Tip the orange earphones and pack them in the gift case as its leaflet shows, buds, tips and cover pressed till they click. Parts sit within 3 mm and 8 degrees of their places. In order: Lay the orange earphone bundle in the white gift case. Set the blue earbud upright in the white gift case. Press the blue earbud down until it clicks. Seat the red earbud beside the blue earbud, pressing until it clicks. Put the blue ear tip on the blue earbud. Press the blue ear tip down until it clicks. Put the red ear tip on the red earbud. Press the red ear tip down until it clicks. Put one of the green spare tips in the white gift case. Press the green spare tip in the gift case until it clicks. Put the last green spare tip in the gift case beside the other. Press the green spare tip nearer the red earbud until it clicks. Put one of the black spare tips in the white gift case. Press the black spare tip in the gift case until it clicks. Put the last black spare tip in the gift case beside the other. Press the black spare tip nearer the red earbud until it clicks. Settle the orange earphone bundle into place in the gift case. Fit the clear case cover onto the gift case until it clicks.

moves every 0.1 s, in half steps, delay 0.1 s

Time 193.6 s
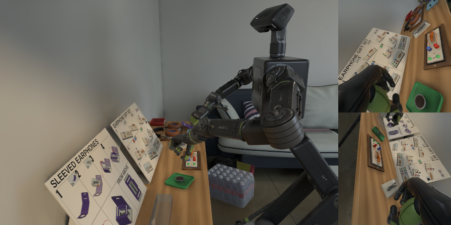C513 R538619621471595508435486425005t518533606i518561608m507543574r490540566l478539559e625544672 L505610502467594505549522415006t518469607i518437608m506457574r490460566l479460559e570551416

R506510565500490488500
R506512556495490488500
R506512556495490488500
R506516572494486483500
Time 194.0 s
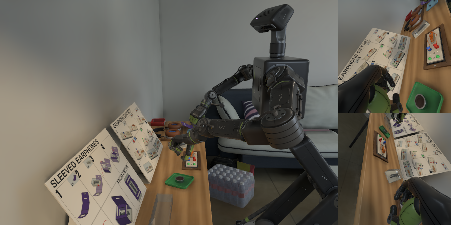C513 R539621634479598504440490421005t518533606i518561608m507543574r490540566l478539559e625542673 L505610502467594505549521415006t518469607i518437608m506457574r490460566l479460559e570551416

R507522591491482479500
R505526594491480479500e475550491
R507530586492482482500
R507522554496490486500
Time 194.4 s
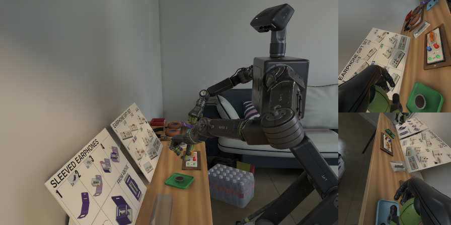C513 R541627653493600496450492414005t518533606i518561608m507543574r490540566l478539559e620551671 L505610502467594505548521415006t518469607i518437608m506457574r490460566l479460559e570551416

R504506518498496495500
hold
hold
hold
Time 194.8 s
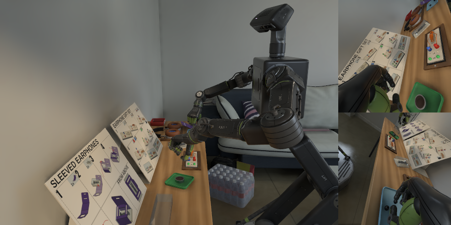C513 R541628657497600493452492412005t518533606i518561608m507543574r490540566l478539559e619553671 L505610502467594505549521415006t518469607i518437608m506457574r490460566l479460559e570551416

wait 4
R501498498
hold
hold
R501524498
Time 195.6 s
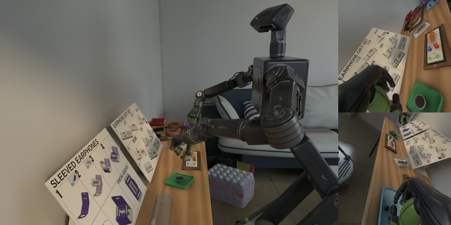C513 R541629657497600494452493412005t518533606i518561608m507543574r490540566l478539559e619553670 L505610502467594505549521415006t518469607i518437608m506457574r490460566l479460559e570551416

R501546498
R501546498
R500528500
R501512498
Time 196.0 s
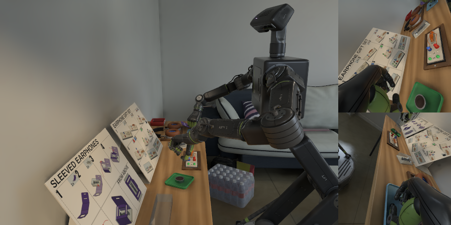C513 R541637657497600493452493412005t518533606i518561608m507543574r490540566l478539559e616559669 L505610502467594505549521415006t518469607i518437608m506457574r490460566l479460559e570551416

hold
R503502499
hold
Rt500499501
